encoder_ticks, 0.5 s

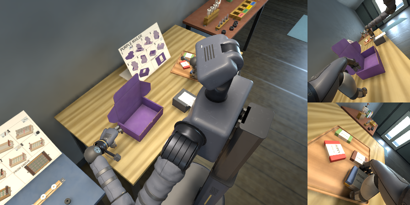R joints -11 34 23 90 0 -82 75, 336 -632 20, 0 1 -100, -4 -100 -1, 66, tips 15 6 124, 21 87 126, 4 87 125, -12 87 121, -28 89 109. L joints 6 42 -11 110 93 -70 -59, 428 175 161, 8 -37 -93, -20 91 -37, 60, tips 14 -9 124, 24 -84 125, 6 -84 125, -10 -41 66, -21 -39 60. Torso joints 788. Base. Camera -32 545 1161, 34 -53 -78, -85 -53 0
1920,2435,2311,3073,2050,1116,2906,66,15,6,124,21,87,126,4,87,125,-12,87,121,-28,89,109,2121,2521,1928,3294,3104,1249,1376,60,14,-9,124,24,-84,125,6,-84,125,-10,-41,66,-21,-39,60,788,0,0,2048

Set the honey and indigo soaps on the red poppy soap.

1919,2434,2311,3076,2050,1115,2906,38,16,21,124,21,80,125,4,80,125,-13,79,122,-27,81,109,2121,2521,1928,3295,3104,1249,1376,60,15,-9,124,24,-84,125,6,-84,125,-10,-41,65,-21,-39,59,788,0,0,2048
